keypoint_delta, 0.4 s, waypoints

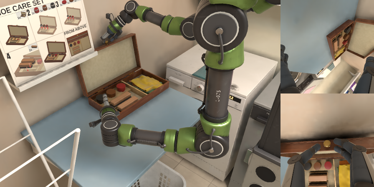R -184 632 1383, -45 79 41, 67 0 74, 34, tips 0 -26 145, 12 25 146, -12 25 147. L -126 784 898, 1 71 71, -33 -66 67, 126, tips 0 103 127, 12 -101 129, -12 -100 130. Base. Camera 1815, 0 59 81, 100 1 0

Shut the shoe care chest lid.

R493512507496499496502499503t500500500i500501500m500500500 L500500500t500500499i500499499m500498498 B500500500
